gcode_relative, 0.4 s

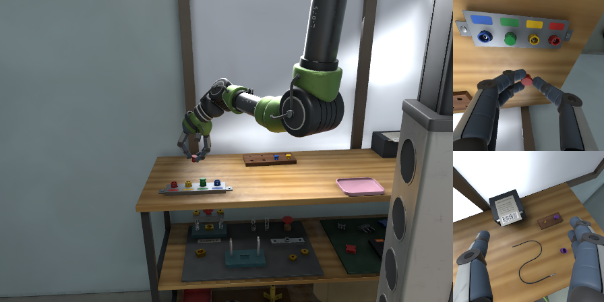R 606 -174 203, 71 -6 -71, -9 -100 0, 126, tips 0 -75 146, 12 74 147, -12 74 147. L 400 595 103, 20 22 -95, -21 96 18, 11, tips 0 15 146, 12 -12 147, -12 -13 147. Base. Camera -615 285 494, 92 18 -34, 18 -98 -3

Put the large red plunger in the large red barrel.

T1 G91 G1 X0.3 Y0.4 Z-0.1
T2 G91 G1 X-40.1 Y42.2 Z-24.6 A-9.9 B9.0 C-1.4 S7.0
